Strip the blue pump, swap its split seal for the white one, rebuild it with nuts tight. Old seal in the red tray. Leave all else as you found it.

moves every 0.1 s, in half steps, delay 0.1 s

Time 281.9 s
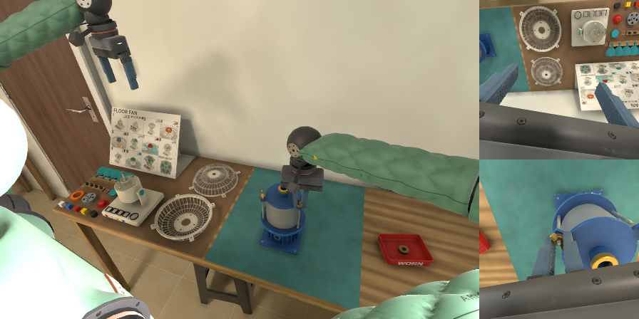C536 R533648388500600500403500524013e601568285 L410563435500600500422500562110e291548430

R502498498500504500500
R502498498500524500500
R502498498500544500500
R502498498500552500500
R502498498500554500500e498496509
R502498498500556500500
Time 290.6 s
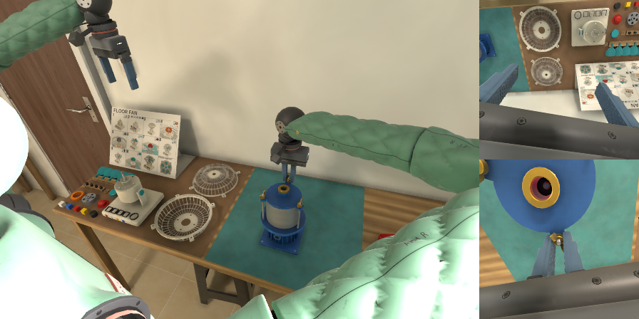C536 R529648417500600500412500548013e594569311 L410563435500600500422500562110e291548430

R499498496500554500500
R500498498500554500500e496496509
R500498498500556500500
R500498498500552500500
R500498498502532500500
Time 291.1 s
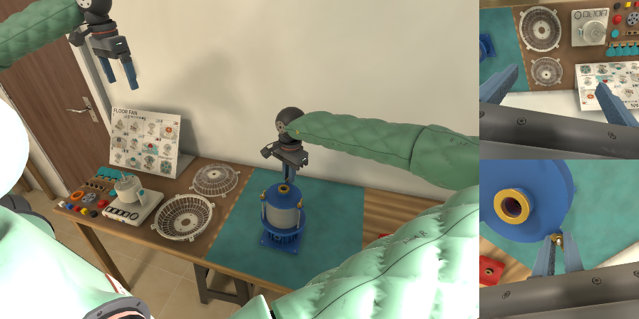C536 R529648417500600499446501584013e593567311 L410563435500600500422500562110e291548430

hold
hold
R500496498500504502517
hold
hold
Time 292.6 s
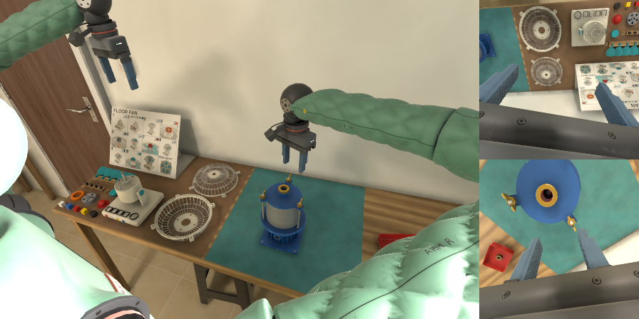C536 R533627408500600500430500571060e596559298 L410563435500600500422500562110e291548430

R531468439500466500500
R531468437500466500500
R531468439500468500500e512500443
R528470444498470500500
R522476453498474500500
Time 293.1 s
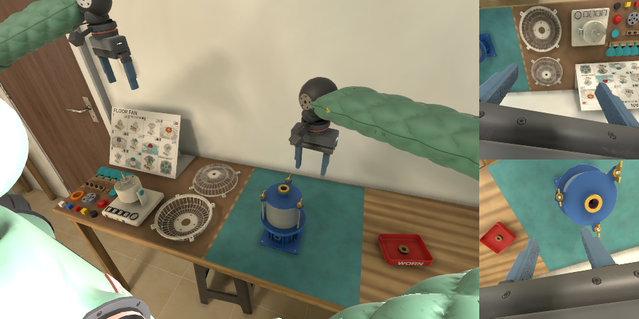C536 R541618392500600500411500546060e600559280 L410563435500600500422500562110e290548430

R516484466500482500500
R510490480500490498500
R504494489
hold
R499496496
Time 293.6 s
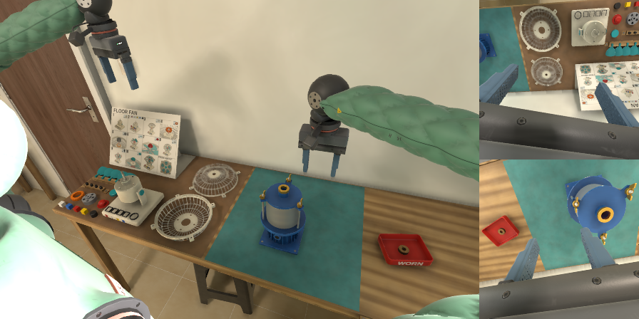C536 R544616387500600500407500537060e601560274 L410563435500600500422500562110e291548430

hold
hold
hold
hold
R501498496
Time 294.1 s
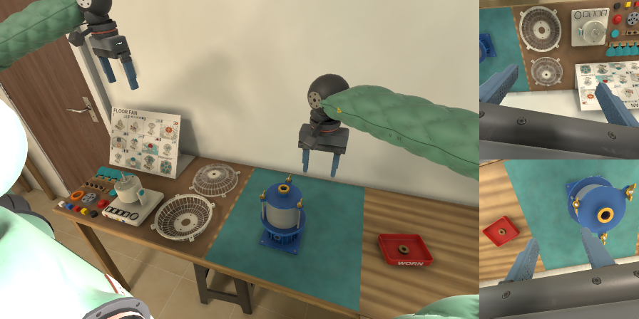C536 R544616387500600500407500537060e601559274 L410563435500600500422500562110e291548430

hold
hold
hold
hold
hold
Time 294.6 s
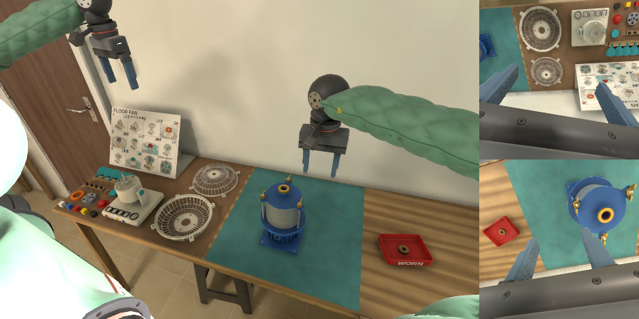C536 R544616387500600500407500537060e601560274 L410563435500600500422500562110e291548430

done
